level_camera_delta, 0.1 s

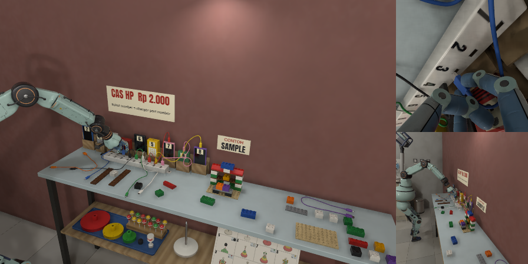R -410 770 1463, 36 84 41, 18 -49 85, 22, tips 0 28 101, 10 2 141, -18 7 146. Base. Camera 829, 1 39 92, 100 -4 0

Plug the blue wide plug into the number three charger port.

R499501501501517501485i489499495m512497495 B500500500
